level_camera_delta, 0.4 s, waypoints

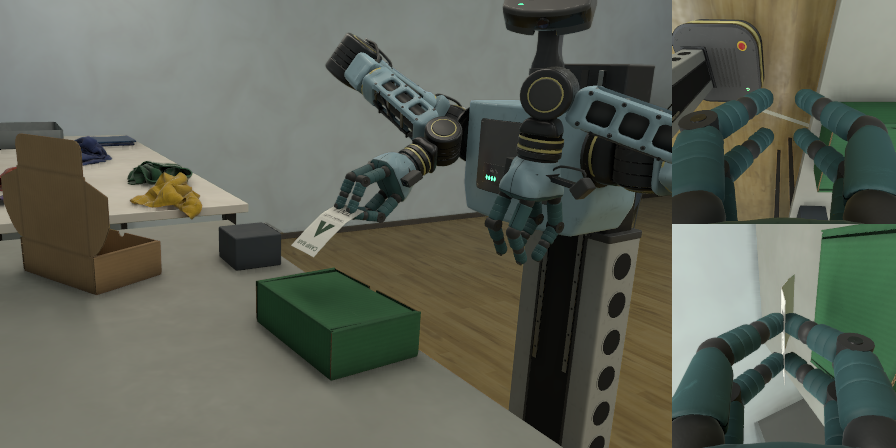R 27 220 1000, -75 47 -46, 40 88 25, 0, tips 19 -6 130, 19 6 130, -19 5 130, -19 -6 130. L 269 239 845, -6 99 9, -85 0 -52, 16, tips 19 16 131, 19 -16 131, -19 -16 131, -19 16 131. Base. Camera 1210, 1 24 97, 100 -2 0

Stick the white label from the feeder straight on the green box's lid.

R499500501500500500500t500512493i500484491m500484490r500516491 L499500501500500500500t500500500i500499500m500499500 B514530503
